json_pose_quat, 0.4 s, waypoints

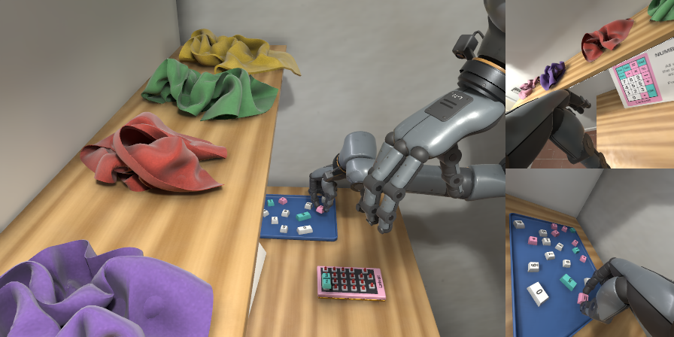R 333 -553 44, -1 0 -100, 21 -98 0, 3, tips 17 32 124, 25 60 125, 6 44 72, -13 40 64. L 500 0 416, 0 0 -100, -100 0 0, 96, tips 17 13 122, 29 -106 123, 6 -107 125, -18 -107 121. Camera 825 399 715, -27 -84 -47, -95 32 -3
{"right": {"position": [0.333, -0.553, 0.044], "rotation": [0.001, -0.994, -0.107, 0.002], "gripper": 0.003, "thumb": [0.017, 0.032, 0.124], "index": [0.025, 0.060, 0.125], "middle": [0.006, 0.044, 0.072], "ring": [-0.013, 0.040, 0.064]}, "left": {"position": [0.500, 0.000, 0.416], "rotation": [0.000, 0.707, -0.707, 0.000], "gripper": 0.096, "thumb": [0.017, 0.013, 0.122], "index": [0.029, -0.106, 0.123], "middle": [0.006, -0.107, 0.125], "ring": [-0.018, -0.107, 0.121]}}

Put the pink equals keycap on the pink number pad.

{"right": {"position": [0.340, -0.540, 0.053], "rotation": [-0.001, -0.961, -0.276, 0.004], "gripper": 0.001, "thumb": [0.017, 0.034, 0.123], "index": [0.025, 0.058, 0.124]}, "left": {"rotation": [0.000, 0.708, -0.707, 0.000]}}
